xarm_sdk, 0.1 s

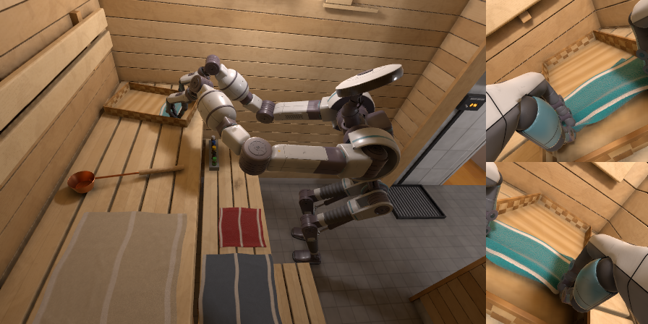R 989 -243 475, 14 4 -99, 99 0 14, 0, tips 20 48 152, 31 59 154, 6 63 154. L 984 -48 476, 12 -4 -99, -99 0 -12, 0, tips 23 -45 153, 30 -65 154, 5 -61 154. Base. Camera 593 1005 1230, 1 -72 -69, -99 -11 11
right.set_servo_cartesian([988.8, -243.4, 474.8, 172.0, -2.1, 90.2])
right.set_gripper_position(0)
right.move_thumb(19.9, 48.3, 152.4)
right.move_index(30.8, 58.6, 153.6)
right.move_middle(6.1, 63.3, 154.1)
left.set_servo_cartesian([984.0, -48.5, 476.3, -172.9, -2.3, -90.3])
left.set_gripper_position(0)
left.move_thumb(22.8, -45.4, 153.1)
left.move_index(30.1, -65.1, 154.4)
left.move_middle(5.4, -60.8, 153.6)
base.move(0.0, 0.0, 0.0)

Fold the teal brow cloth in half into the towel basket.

right.set_servo_cartesian([988.3, -243.7, 473.8, 172.7, -2.1, 90.1])
right.move_thumb(22.9, 63.7, 147.3)
right.move_index(29.2, 48.4, 149.1)
right.move_middle(6.4, 58.9, 151.9)
left.set_servo_cartesian([982.4, -47.6, 475.3, -173.7, -2.4, -90.3])
left.move_thumb(22.8, -63.3, 147.0)
left.move_index(29.3, -53.1, 149.5)
left.move_middle(6.3, -57.8, 151.7)
base.move(0.1, 0.0, 0.0)
